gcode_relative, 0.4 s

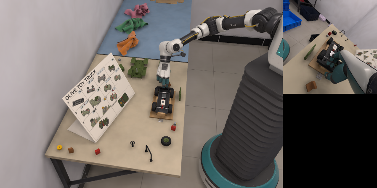R 390 -460 845, 1 1 -100, 70 72 1, 22, tips 15 28 124, 24 65 125, 6 66 125, -10 41 63, -21 39 59. Base. Camera 1165 391 1877, -41 -59 -70, -82 58 -1

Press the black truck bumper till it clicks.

G91 G1 X-3.3 Y-2.1 Z-14.6 A-0.3 B0.1 C0.0 S22.5
M100 (ring) 0.0 0.1 1.4
